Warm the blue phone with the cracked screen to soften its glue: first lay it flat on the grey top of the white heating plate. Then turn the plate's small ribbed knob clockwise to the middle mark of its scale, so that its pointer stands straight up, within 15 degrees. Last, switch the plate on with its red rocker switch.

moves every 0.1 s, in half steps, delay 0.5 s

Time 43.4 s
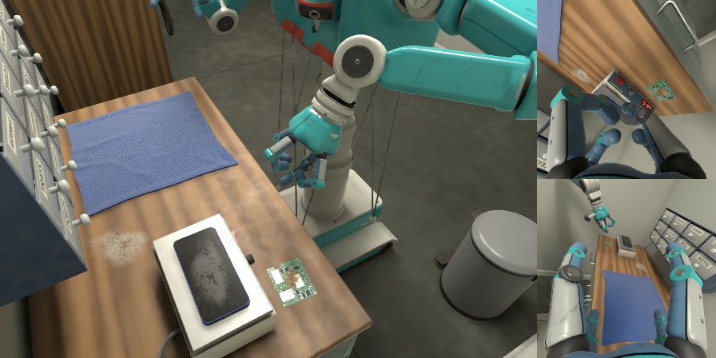C547 R452577466517528406407537494126t500427623i572500623m500572623r428500623e459625547 L504610355450583475574556538006t500500623i519500591m500481591r481500591e600563348

Lt500557504i539500532m500461532r461500532
Lt500559495i547500521m500453521r453500521
Lt500539492i534500507m500466507r466500507
Lt500520494i519500499m500481499r481500499
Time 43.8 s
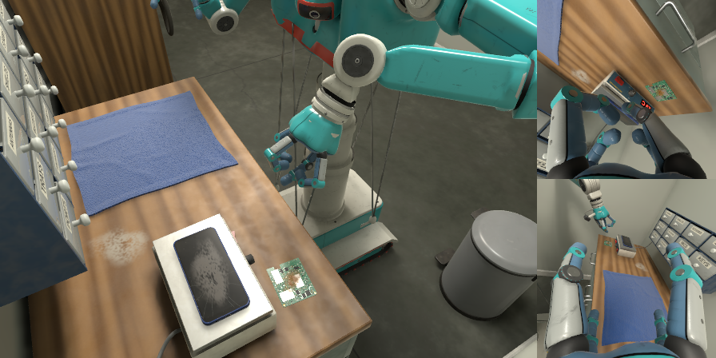C547 R452577466517528406407537494126t500427623i572500623m500572623r428500623e459625547 L505610355450583475574556538006t500500623i519500591m500481591r481500591e600563348

hold
Lm500496499
hold
hold
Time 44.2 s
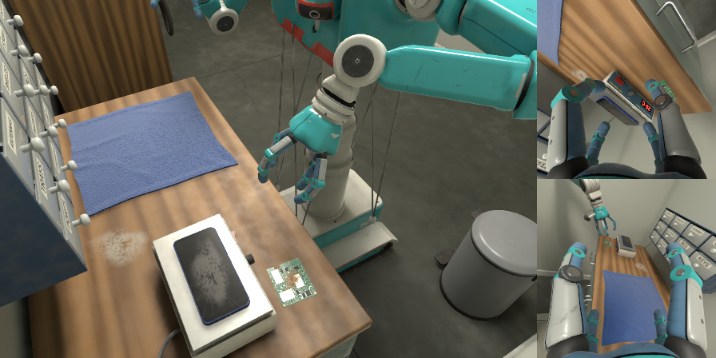C547 R452577466517528406407537494126t500427623i572500623m500572623r428500623e459625547 L505610355450583475574556538093t500553630i554500625m500447624r447500624e600563348

hold
hold
hold
hold
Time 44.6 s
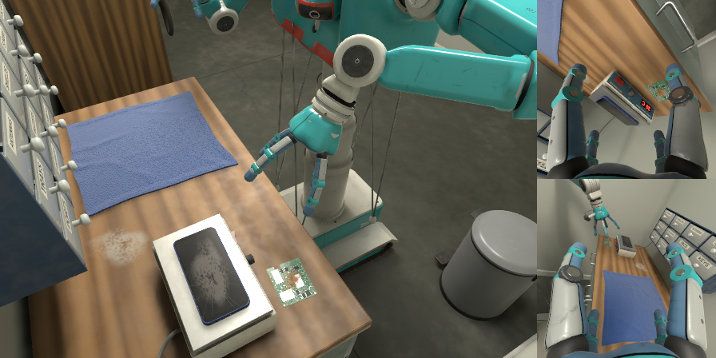C547 R452577466517528406407537494126t500427623i572500623m500572623r428500623e459625547 L505610355450583475574556538126t500573624i573500623m500428623r428500623e600563348

hold
hold
hold
hold
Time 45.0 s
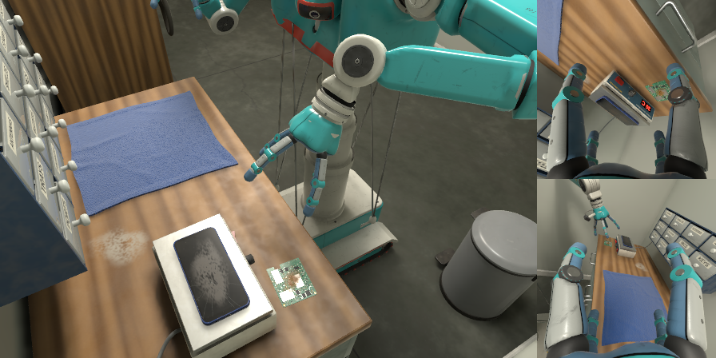C547 R452577466517528406407537494126t500427623i572500623m500572623r428500623e459625547 L505610355450583475574556538126t500573623i573500623m500427623r428500623e600563348

hold
hold
hold
hold
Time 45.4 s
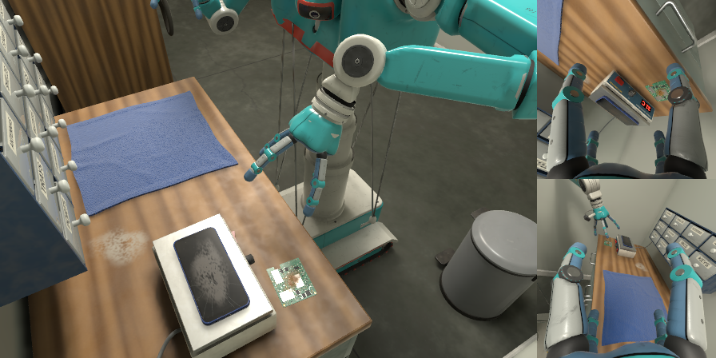C547 R452577466517528406407537494126t500427623i572500623m500572623r428500623e459625547 L505610355450583475574556538126t500573623i573500623m500427623r428500623e600563348

hold
hold
hold
hold
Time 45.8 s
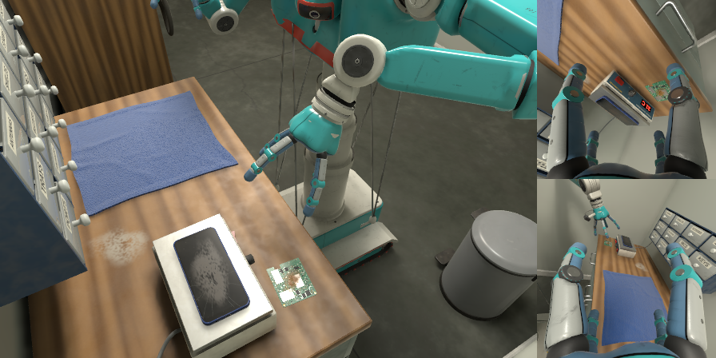C547 R452577466517528406407537494126t500427623i572500623m500572623r428500623e459625547 L505610355450583475574556538126t500573623i573500623m500427623r428500623e600563348

done
